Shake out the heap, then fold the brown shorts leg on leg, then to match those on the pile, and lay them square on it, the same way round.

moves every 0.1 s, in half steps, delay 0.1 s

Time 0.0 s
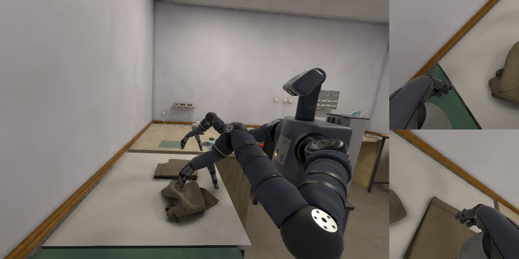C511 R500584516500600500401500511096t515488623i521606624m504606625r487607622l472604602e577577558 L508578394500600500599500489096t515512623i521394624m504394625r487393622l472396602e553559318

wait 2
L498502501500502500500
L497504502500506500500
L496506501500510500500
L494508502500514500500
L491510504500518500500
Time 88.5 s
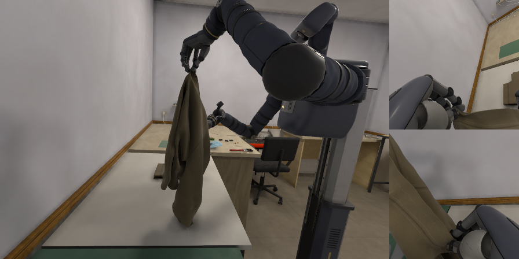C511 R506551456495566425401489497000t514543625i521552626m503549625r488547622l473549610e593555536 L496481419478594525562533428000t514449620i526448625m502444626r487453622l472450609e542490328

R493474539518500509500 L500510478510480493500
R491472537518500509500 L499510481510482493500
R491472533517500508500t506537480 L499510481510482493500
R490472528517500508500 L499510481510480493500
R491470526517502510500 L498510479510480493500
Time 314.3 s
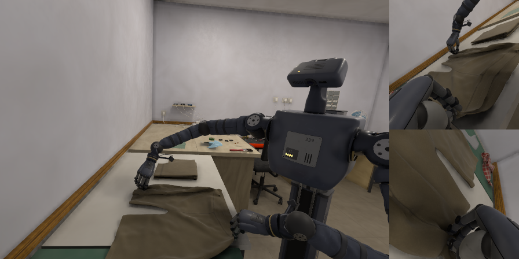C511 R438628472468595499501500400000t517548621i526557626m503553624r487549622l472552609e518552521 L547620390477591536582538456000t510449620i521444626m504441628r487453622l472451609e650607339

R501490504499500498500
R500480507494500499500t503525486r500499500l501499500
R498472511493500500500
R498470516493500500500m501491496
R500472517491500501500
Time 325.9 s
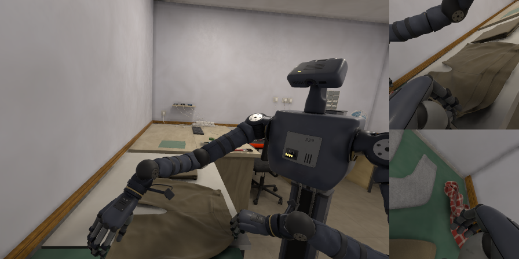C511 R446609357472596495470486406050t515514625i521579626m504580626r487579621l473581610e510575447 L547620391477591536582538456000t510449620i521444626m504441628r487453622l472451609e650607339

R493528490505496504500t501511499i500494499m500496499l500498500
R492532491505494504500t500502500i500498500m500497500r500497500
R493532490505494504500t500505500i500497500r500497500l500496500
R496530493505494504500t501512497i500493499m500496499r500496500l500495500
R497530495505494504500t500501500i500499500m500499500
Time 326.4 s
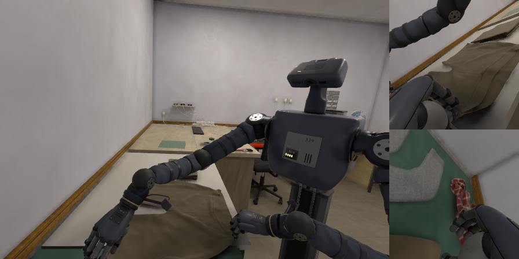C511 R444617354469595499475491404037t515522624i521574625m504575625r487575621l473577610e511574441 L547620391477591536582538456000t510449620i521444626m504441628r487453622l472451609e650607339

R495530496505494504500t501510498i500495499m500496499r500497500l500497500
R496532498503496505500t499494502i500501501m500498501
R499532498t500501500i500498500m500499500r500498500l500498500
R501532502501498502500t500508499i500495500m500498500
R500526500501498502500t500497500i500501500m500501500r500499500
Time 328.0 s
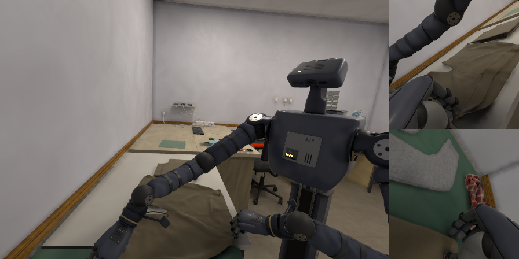C511 R444629354465594500480493402023t515528624i521567625m504566625r487566621l473568610e514576438 L547620391477591536582538456000t510449620i521444626m504441628r487453622l472451609e650607339

R502502506t500502501i500496500m500496500
R502500506r500496500l500496500
R499498506t500498502i500499501m500497501
R499500506t501501501i500497501m500496501r500495500l500495500
R501502504t501503500i500496500m500496500
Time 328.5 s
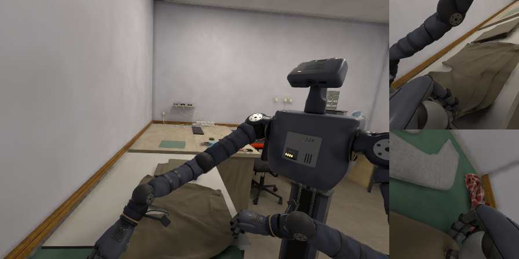C511 R444629356465594500480493402012t515534624i521562626m504561626r487559621l472561610e513577440 L547620391477591536582538456000t510449620i521444626m504441628r487453622l472451609e650607339

R502502506t500504500i500495500m500495500r500495500l500494500
R502502506t500504500i500494500m500494500r500495500l500494500
R501502504i500495500r500495500l500494500
Rt501503501i500494500m500494500r500495500l500494499
R499502503t501504500i500492499m500494499r500495500l500494499
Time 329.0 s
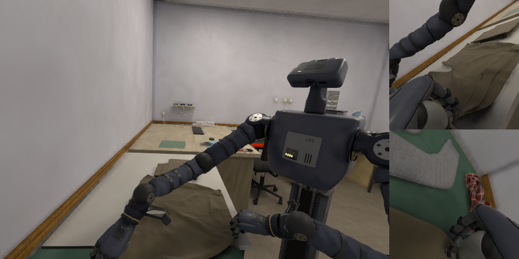C511 R444629357465594500480492402004t514537625i521557626m504555626r487553622l472553610e513577442 L547620391477591536582538456000t510449620i521444626m504441628r487453622l472451609e650607339

Rt501506500i500492499m500494500r500495500
Rt501508499i500491498m500494499r500496500
Rt501511498m501497499
Rt503525490i498485494m501493496
Rt505538482i497479491m502489494
Rt506541478i497476489m501487493
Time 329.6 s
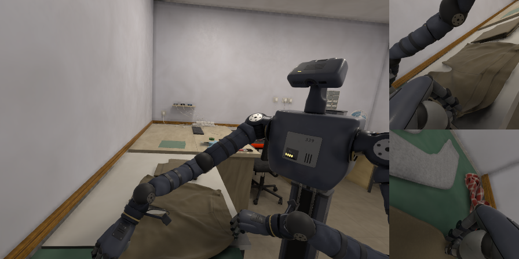C511 R444629357465594500480492402000t514539625i522552626m504552627r487547622l472549609e513578442 L547620391477591536582538456000t510449620i521444626m504441628r487453622l472451609e650607339

hold
hold
hold
Ri498477489
hold
hold
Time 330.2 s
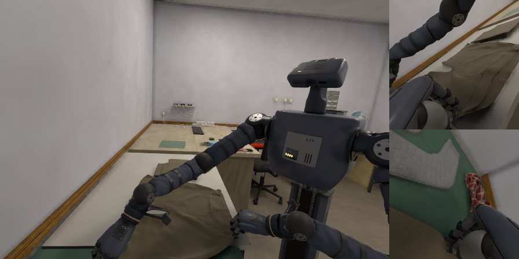C511 R444629357465594500480493402000t513541625i521552626m501553627r487547622l472549609e513578442 L547620391477591536582538456000t510449620i521444626m504441628r487453622l472451609e650607339

hold
R500498500
R500494500
R498486501t506536482i497478490
R497478502t506534483i498479490m504487493
R498474504t506534483i497479490
R499476506502500499500t506535482i497478490m502486493
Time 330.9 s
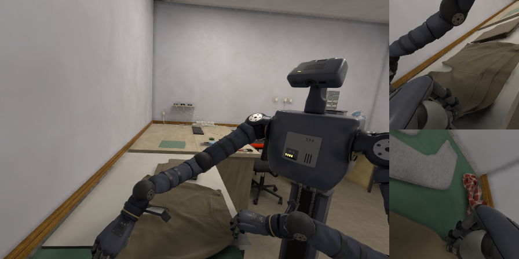C511 R444625358465594500480493402000t514542625i522553626m506553627r487547622l472549609e512577444 L547620391477591536582538456000t510449620i521444626m504441628r487453622l472451609e650607339

R500476507
R500476507502500499500t506535481m500485492
R500478510503500498500t507535481i497476489
R500476510t507536481
R500478510502500499500t507536480i497475488
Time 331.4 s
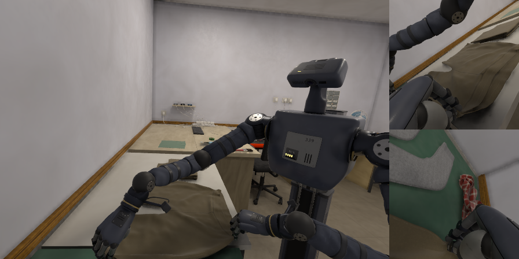C511 R444619360466594502480495402000t513543624i522553626m501551627r487547622l472549609e510575446 L547620391477591536582538456000t510449620i521444626m504441628r487453622l472451609e650607339

R501480512502500499500
R500484510
R502490506502500499500
R501496502
hold
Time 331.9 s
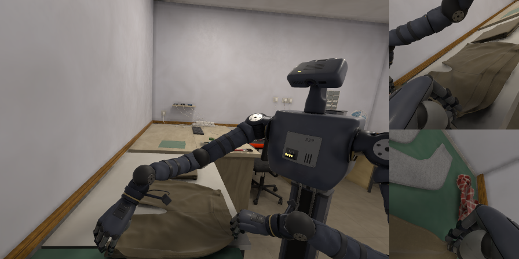C511 R444616362467594503480496402000t513544624i522553626m501551627r487547622l472549609e509575448 L547620391477591536582538456000t510449620i521444626m504441628r487453622l472451609e650607339

R500500500
hold
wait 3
R501494502 L501498502
R501488504 L501494502497502499500
R500478507 L501488504497504499500
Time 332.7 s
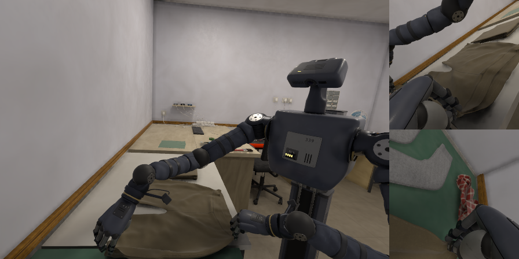C511 R444614362467594503480497402000t513544624i522553626m501551627r487547622l472549609e509574448 L547619391478591535582537456000t510449620i521444626m504441628r487453622l472451609e649607339

R500470510499502498500 L500482507496504501500
R498460516499504498500 L501478512493506500500
R498450518500504500500e486482522 L500472514491508501500
R499444523500504500500 L500468517491510501500
R499442527501504497500 L499468520490510500500
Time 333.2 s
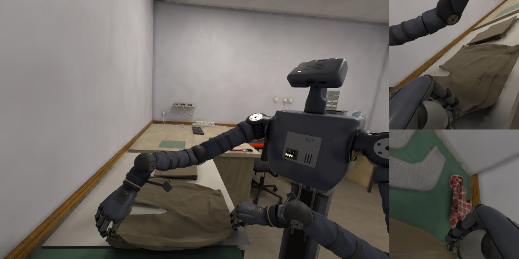C511 R443603367467594504477496403000t513544624i522553626m501551627r487547622l472549609e506571453 L547613394479593531578535448000t510449620i521444626m504441628r487453622l472451609e643606337

R499442530501504497500 L500470522490510500500
R500446532500504500500 L499470523490510500500
R499452534500506500500 L499472523490510500500
R498454536 L500474524490512500500
R498458536499504498500 L501478526490512500500
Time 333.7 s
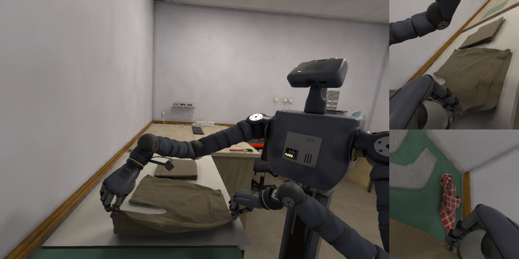C511 R443589376468595505473496404000t513544624i522553626m501551627r487547622l472549609e504567460 L547606399482596523573529438000t510449620i521444626m504441628r487453622l472451609e632603336

R497464538499506498500 L501478526491510501500
R499468542500506500500 L499480527492508503500
R499468544500506500500 L499480530492510503500
R498468547498506501500 L500480532491510501500
R498470550 L500482532491508501500
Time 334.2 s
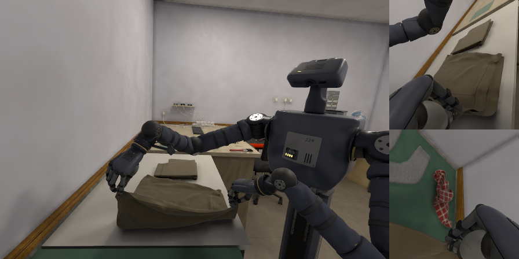C511 R443580387468595505468495405000t513544624i522553626m501551627r487547622l472549609e502566470 L546600407482597517566524429000t510449620i521444626m504441628r487453622l472451609e622601338

R497472553499504498500 L499482534491508501500
R498472554499506498500 L500482536491510501500
R498474557498506501500 L499484537494510502500
R497478560498506501500 L499486537494510502500
R497480563498506501500 L498486540491510501500
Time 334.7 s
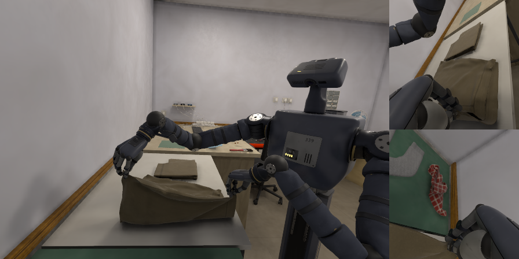C511 R442573403468595505464493407000t513544624i522553626m501551627r487547622l472549609e503564482 L546596417482598511559520422000t510449620i521444626m504441628r487453622l472451609e611598343

R497480563 L498488540491508501500
R496484561499504498500 L498490540492508503500
R498488557499506498500 L499492537494508502500
R499492549498504501500 L499492530496506501500
R499494537498502501500 L501494523496504501500
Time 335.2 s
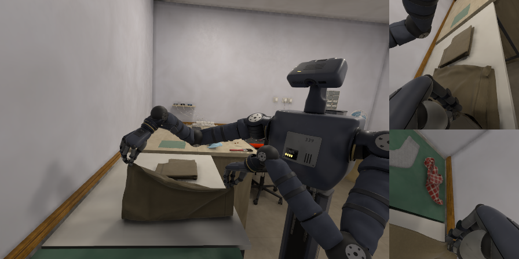C511 R441569418468595505460491409000t513544624i522553626m501551627r487547622l472549609e505562495 L545594426482598506553515417000t510449620i521444626m504441628r487453622l472451609e602595349

R500496524500502500500 L501496516497504502500
R500498514 L500498510e492492498
R500500507 Le494492495
hold
hold
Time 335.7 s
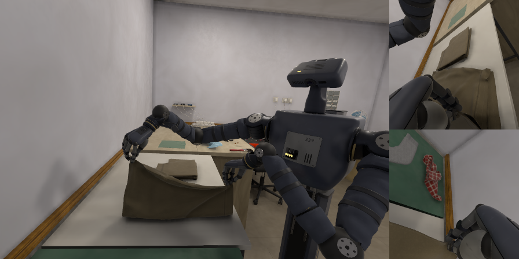C511 R441569422468595505459491409000t513544624i522553626m501551627r487547622l472549609e507561498 L545593429481598505552514416000t510449620i521444626m504441628r487453622l472451609e599593349

hold
hold
hold
hold
hold
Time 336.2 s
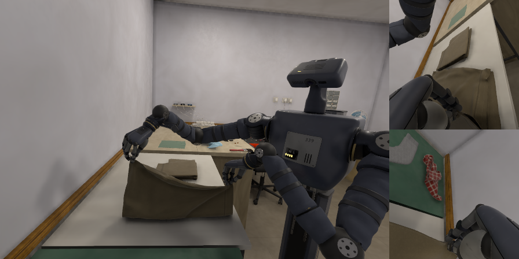C511 R441569422468595505459491409000t513544624i522553626m501551627r487547622l472549609e506561498 L545593429481598505552514416000t510449620i521444626m504441628r487453622l472451609e599593349

hold
hold
hold
hold
hold
hold
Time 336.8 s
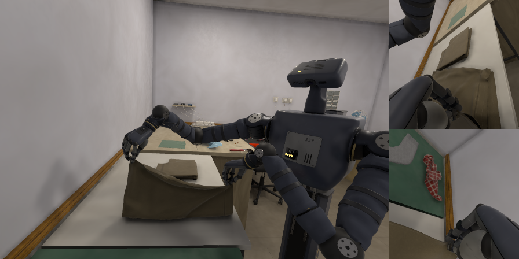C511 R441569422468595505459491409000t513544624i522553626m501551627r487547622l472549609e506561498 L545593429481598505552514416000t510449620i521444626m504441628r487453622l472451609e599593349

hold
hold
R500500507 L502502506499502498500e493492497
R499504520498502501500 L501502512e485484496
R499508537497502502500 L499504523496504498500e475474495
R497510553494502502500 L499506534494508499500e467466498
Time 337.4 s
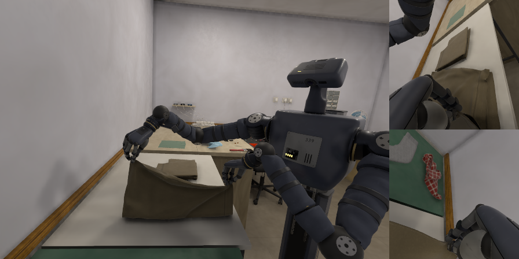C511 R440570426468594504458490410000t513544624i522553626m501551627r487547622l472549609e508561502 L545594431482598504550512415000t510449620i521444626m504441628r487453622l472451609e596590348

R496512561494502502500 L500508539494508499500e464462500
R496514561495502503500e530480562 L501508538493508497500e465460505
R497514560495504503500 L500508536495508496500e464458508
R497514560494504502500 L499508537495508496500e465458509
R497514560496502501500 L499508537495508496500e465458512
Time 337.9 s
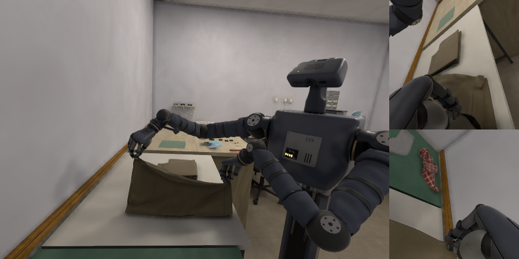C511 R439574444465594500456483412000t513544624i522553626m501551627r487547622l472549609e517556519 L545597443485599499543505410000t510449620i521444626m504441628r487453622l472451609e586579350

R497512560497502502500 L500508536496508498500e467458515
R497512553497502502500 L500508532496508498500e471462515
R499510542497502502500e526470531 L500506529496508498500e474464515
R498508536497502502500e521512517 L501504523496506498500e478468515
R499508530 L500504517497504499500e483474511
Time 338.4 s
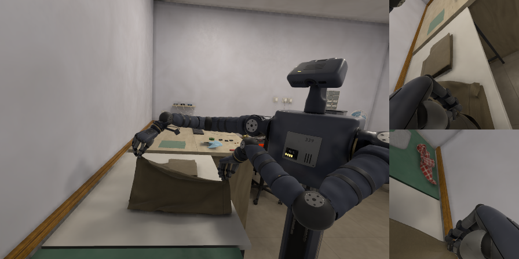C511 R438577455463593497456480413000t513544624i522553626m501551627r487547622l472549609e525548529 L545598450487599496538501407000t510449620i521444626m504441628r487453622l472451609e579569354

R499506523497502499500 L499502513e490482507
Le495490503
hold
R502498499
hold
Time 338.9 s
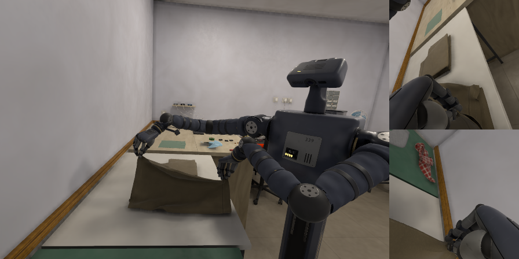C511 R438578458463593496455479413000t513544624i522553626m501551627r487547622l472549609e526552529 L544599451487599495537500407000t510449620i521444626m504441628r487453622l472451609e577566355

hold
hold
hold
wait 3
R499500496 L502500499
R499498496501498502500 L501500497 B500500498
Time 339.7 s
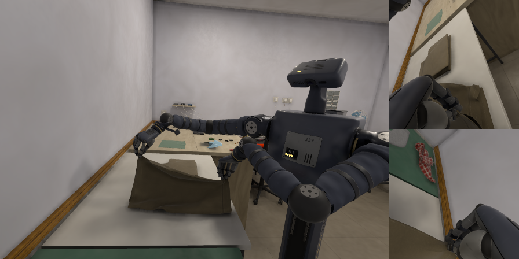C511 R438578458464593496455479413000t513544624i522553626m501551627r487547622l472549609e526552529 L544599451487599495537500407000t510449620i521444626m504441628r487453622l472451609e577566355

R501498494 B500500496
R501498494 L501498497 B500500494
R500500493 L501498497500498500500 B500500493
R499500488499498498500 L499500496 B500500492
R499498484e490494492 L499500491499498498500 B500500491
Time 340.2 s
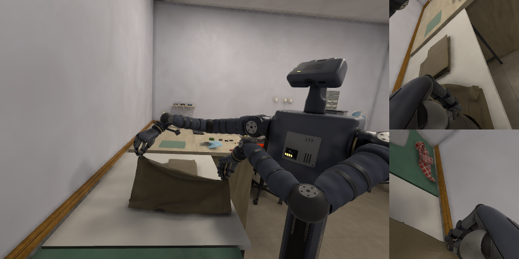C511 R438578460463593497454479414000t513544624i522553626m501551627r487547622l472549609e527550531 L545599452487599495536500407000t510449620i521444626m504441628r487453622l472451609e576566355

R497498481500498500500e490508490 L499500488499496498500 B500500490
R497500478500496500500e487516485 L498500489500496500500 B500500488
R496500473500496500500e485520481 L498500489500496500500 B500500487
R497500471500496500500 L499498488500496500500 B500500486
R496500466500494500500 L499498484500494500500 B500500486
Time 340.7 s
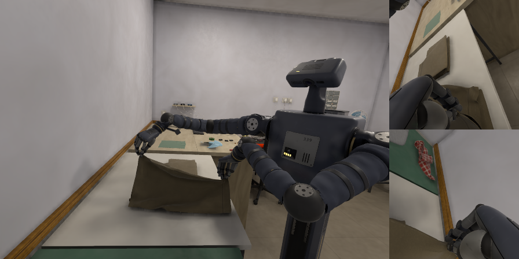C511 R438578462464593497453479414000t513544624i522553626m501551627r487547622l472549609e527554531 L545599453488599495535500406000t510449620i521444626m504441628r487453622l472451609e573566355

R496498462500494500500 L498498482500494500500 B500500485
R496498459499494503500 L498500482500494500500 B500500483
R496498459499494503500e479516473 L498500482500494500500 B500500482
R495500457500494500500e478514471 L498500482500494500500 B500500481
R495498453500494500500 L497500481500494500500 B500500481
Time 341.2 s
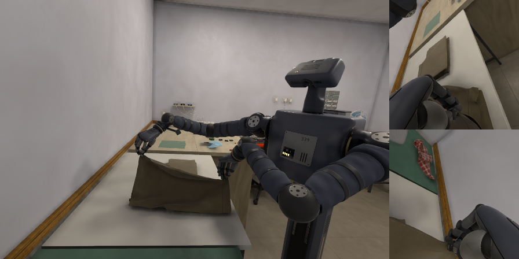C511 R439578463463593497453479414000t513544624i522553626m501551627r487547622l472549609e528559530 L545599453487599495535500406000t510449620i521444626m504441628r487453622l472451609e569567355

R493500451500492500500 L497500478500492500500 B500500480
R494500448500492500500 L496500476500492500500 B500500479
R493498447500492500500 L496500476498492501500 B500500478
R493498444500492500500 L496498476498492501500 B500500478
R493498444498492501500 L495498475500492500500 B500500477
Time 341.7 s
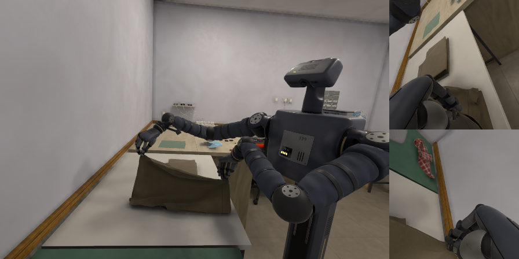C511 R439578464464593498452479415000t513544624i522553626m501551627r487547622l472549609e528564528 L545599454487599495534500406000t510449620i521444626m504441628r487453622l472451609e565567355

R494498441498490501500 L496500473500492500500 B500500477
R493500440500490500500 L496500473500490500500 B500500476
R492498438500492500500 L495500472500490500500 B500500476
R492498438500492500500 L495500472500490500500 B500500475
R492498435501490502500 L495500472500490500500 B500500475
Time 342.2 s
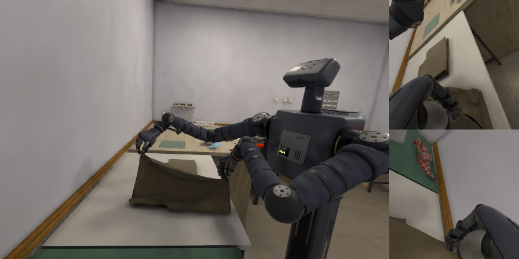C511 R439578465464593498452479415000t513544624i522553626m501551627r487547622l472549609e529567525 L545599454487599495534500406000t510449620i521444626m504441628r487453622l472451609e560568355

R492498435501490502500 L495498472500490500500 B500500475
R491500434500490500500 L495498472500490500500 B500500475
R491500434498490501500 L494500470499490498500 B500500475
R493500432498490501500 L494500470499490498500 B500500475
R491498434500490500500 L494500470500490500500 B500500475
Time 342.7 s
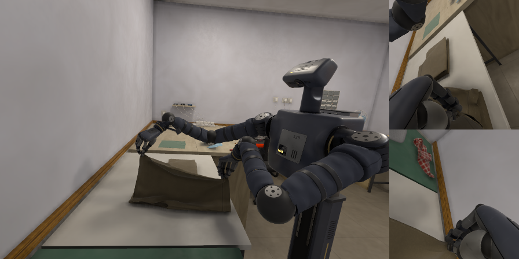C511 R439578465463593498452479415000t513544624i522553626m501551627r487547622l472549609e530568523 L545599454488599495534500406000t510449620i521444626m504441628r487453622l472451609e554568355

R491498434500490500500 L495500472500490500500 B500500476
R492498435500490500500 L495500472500490500500 B500500476
R492500435500490500500 L495498472498492501500 B500500476
R492498435500490500500 L495500472498492501500 B500500476
R493498437498490501500 L494500473500490500500 B500500477
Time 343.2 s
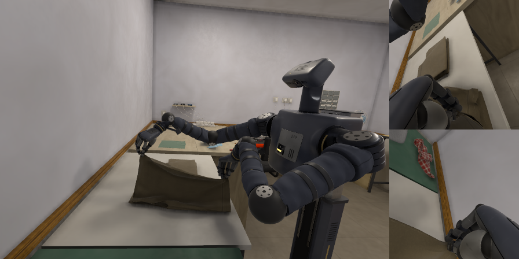C511 R439578464464593498452479415000t513544624i522553626m501551627r487547622l472549609e531567519 L545599454487599495533500406000t510449620i521444626m504441628r487453622l472451609e549569356

R493500437499492503500 L495500472500490500500 B500500477
R492498438501492502500 L495500472500490500500 B500500478
R491498441500490500500 L496500473500490500500 B500500478
R494500441500490500500 L495500475500492500500 B500500479
R494500441500492500500 L495498475500492500500 B500500480
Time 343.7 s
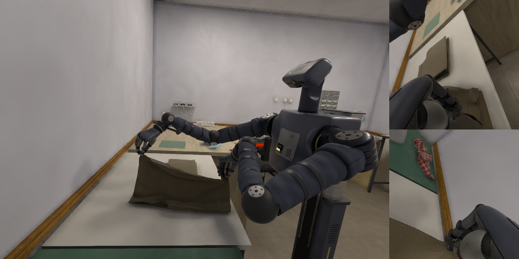C511 R439578463463593497453479414000t513544624i522553626m501551627r487547622l472549609e533565517 L545599454487599495534500406000t510449620i521444626m504441628r487453622l472451609e544569356

R493498444500492500500 L496498476500492500500 B500500481
R493498447500492500500 L496500476500492500500 B500500481
R494498448500492500500 L496500476500492500500 B500500482
R495500450498492501500 L497500478500492500500 B500500483
R495498453498494501500 L497500481500492500500 B500500484
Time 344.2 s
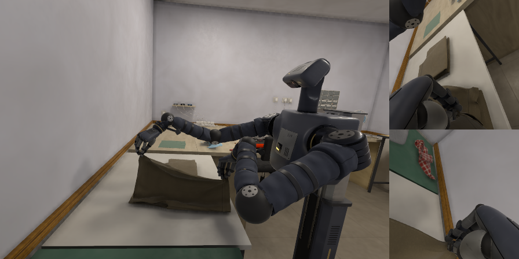C511 R438578462463593497454479414000t513544624i522553626m501551627r487547622l472549609e534563513 L545599453487599496535500406000t510449620i521444626m504441628r487453622l472451609e541570356

R494500456500494500500 L497500481499494498500 B500500485
R495498457500494500500 L497498481499494498500 B500500487
R496498459500494500500 L497500481498494501500 B500500488
R496498462501494502500 L499500484498494501500 B500500489
R496500466501494502500 L500500486500496500500 B500500490
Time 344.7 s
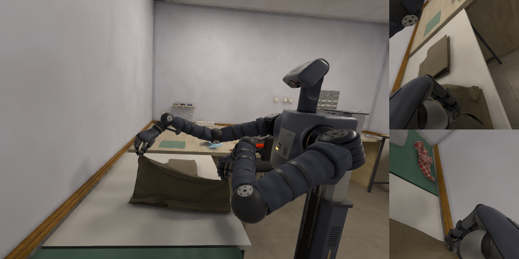C511 R438578460463593497454479414000t513544624i522553626m501551627r487547622l472549609e535561510 L544599452487599495536500407000t510449620i521444626m504441628r487453622l472451609e538570356

R497500471500496500500 L498500487500496500500 B500500491
R498498475500496500500 L497500488500496500500 B500500492
R497498478 L499498491500496500500e499496488 B500500494
R498500479500498500500 L499498491500496500500e499492491 B500500495
R499500481500498500500 L499500491 B500500496
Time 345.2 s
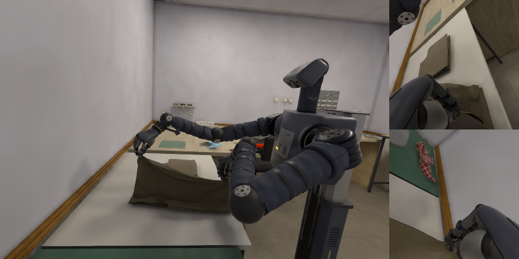C511 R438578458463593497455479413000t513544624i522553626m501551627r487547622l472549609e535559508 L544599451487599495537500407000t510449620i521444626m504441628r487453622l472451609e537569356

R498498487500498500500 L500500493500498500500
R498498494 B500500499
R504500507e502500513 L505500504500502500500 B501500500
R510500510 L509500506 B503500500
R512498504 L514500503500500500500 B506500500
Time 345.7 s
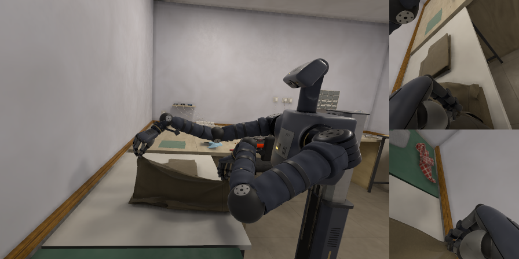C511 R438578459463593497455479413000t513544624i522553626m501551627r487547622l472549609e535559509 L545599451487599495536500407000t510449620i521444626m504441628r487453622l472451609e536569356

R517500496 L516500499 B509500500
R519502497 L519500497 B510500500
R519502499 L521500498 B510500500
R519500499 L522500500 B510500500
R519498499 L519498499 B509500500
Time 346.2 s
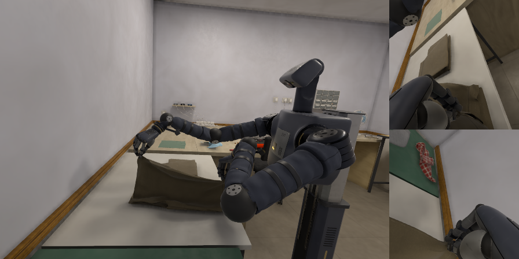C511 R438578458463593497455479413000t513544624i522553626m501551627r487547622l472549609e532563513 L545599451487599495537500407000t510449620i521444626m504441628r487453622l472451609e531571358

R514498500 L512498499 B506500500
L507500500 B503500500
L504500499
hold
hold
